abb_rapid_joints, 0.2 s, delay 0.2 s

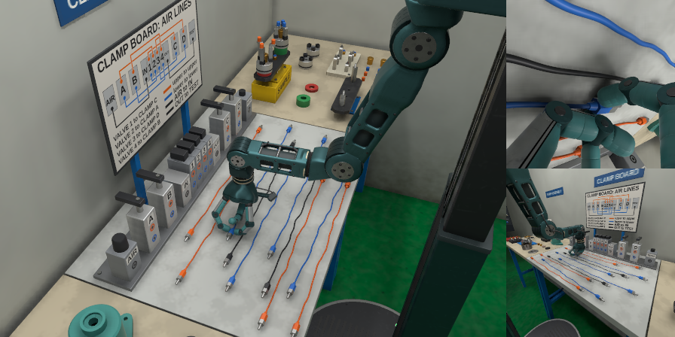R joints -8 11 79 -5 -91 -84, 436 125 -2, -2 57 -82, -3 82 57, 25, tips 0 30 107, 14 8 137, -14 8 137. Torso joints 804. Base. Camera 29 923 973, 31 -71 -64, -92 -40 0
MoveAbsJ [-8.2,11.2,79.2,-5.2,-91.1,-84.3], vmax, fine, tool0;
g_MoveTo 25.1;
Set_thumb [0.0,29.5,106.6];
Set_index [14.3,8.2,137.1];
Set_middle [-14.3,8.3,136.6];
Set_torso [804.4];
Set_base [0.0,0.0,0.0];

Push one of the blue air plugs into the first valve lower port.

g_MoveTo 9.5;
Set_thumb [0.0,29.4,104.3];
Set_index [3.0,2.1,126.8];
Set_middle [-3.1,2.1,126.4];
